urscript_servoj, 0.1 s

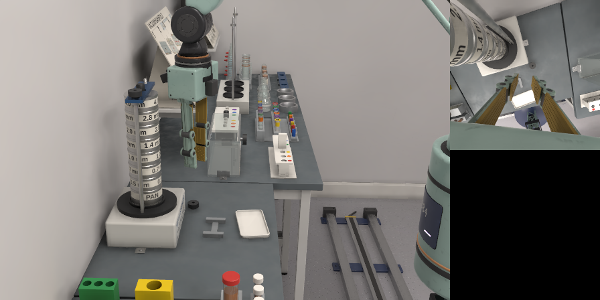R joints 9 38 114 0 29 15, 718 -107 177, -1 0 -100, -41 -91 0, 41. Torso joints 150. Camera 594 1161 703, 3 -93 -37, -100 -4 0
servoj([0.1564, 0.6572, 1.9811, 0.0075, 0.5103, 0.2592])
rq_move(196)
set_torso([0.150])

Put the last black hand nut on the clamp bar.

servoj([0.1770, 0.7137, 1.9978, -0.0089, 0.4263, 0.0875])
